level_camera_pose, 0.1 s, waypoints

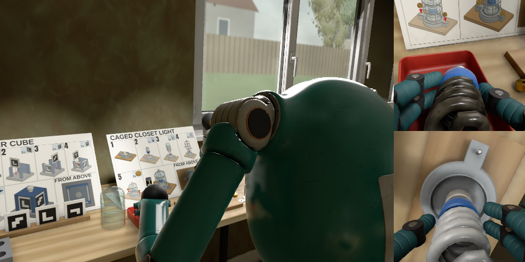R 60 410 1111, 1 100 -1, 82 -1 -57, 52, tips 0 -35 145, 12 34 146, -12 34 147. L -144 462 970, -16 53 83, 97 -9 25, 37, tips 0 28 145, 12 -26 146, -12 -27 147. Base. Camera 512, 0 19 98, 100 -3 0
R515603528501600499582499443052t500500500i500500500m500500500 L464615493484553583597491525037t500500500i500500500m500500500 B500500500

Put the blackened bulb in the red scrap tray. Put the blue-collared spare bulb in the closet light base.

R515603528501600499599499486052 L464617493484553583597491524023t500483494i500512496m500514496 B500499500
